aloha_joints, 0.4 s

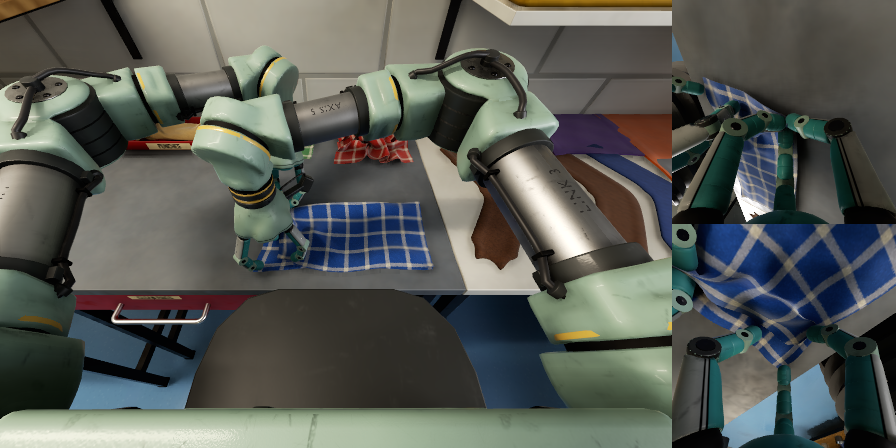R joints 100 -4 -92 103 -113 102 60, 354 114 804, 0 0 -100, -97 -25 0, 59, tips 0 -37 147, 33 19 146, -33 19 147. L joints 97 23 -97 83 -108 123 47, 470 115 805, -37 2 -93, 81 49 -31, 1, tips 0 11 144, 7 -2 141, -8 -2 142. Torso joints 178. Base. Head 0 52. Camera 101 1 1207, 62 0 -79, 0 -100 0
[1.687, 0.403, -1.687, 1.451, -1.885, 2.141, 0.826, 0.01, 0.000, 0.011, 0.144, 0.007, -0.002, 0.141, -0.008, -0.002, 0.142, 1.739, -0.070, -1.613, 1.791, -1.980, 1.788, 1.043, 0.42, 0.000, -0.037, 0.147, 0.033, 0.019, 0.146, -0.033, 0.019, 0.147, 0.178, 0.000, 0.000, 0.000, -0.001, 0.899]

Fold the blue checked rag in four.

[1.687, 0.402, -1.688, 1.451, -1.885, 2.141, 0.825, 0.11, 0.000, -0.010, 0.130, -0.017, 0.009, 0.122, 0.016, 0.010, 0.122, 1.734, -0.080, -1.629, 1.782, -1.976, 1.766, 0.956, 0.40, 0.000, -0.036, 0.147, 0.032, 0.018, 0.146, -0.032, 0.018, 0.147, 0.178, 0.000, 0.000, 0.000, -0.001, 0.898]
